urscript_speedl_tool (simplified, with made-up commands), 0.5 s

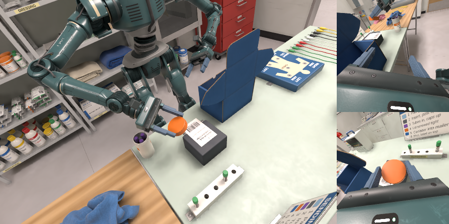R -66 444 386, 87 38 -31, -41 23 -88, 65. L 28 488 733, -46 30 -84, -68 48 55, 94. Base. Camera 1414, -14 70 70, 98 20 0

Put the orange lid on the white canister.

right: speedl(in_tool([-0.095, -0.026, -0.137, -0.31, -0.18, 0.02]), a=5)
right: rq_move(125)
left: speedl(in_tool([0.109, -0.084, 0.175, 0.09, -0.13, -0.69]), a=5)
left: rq_move(37)
set_base([0.000, 0.000, 0.000])
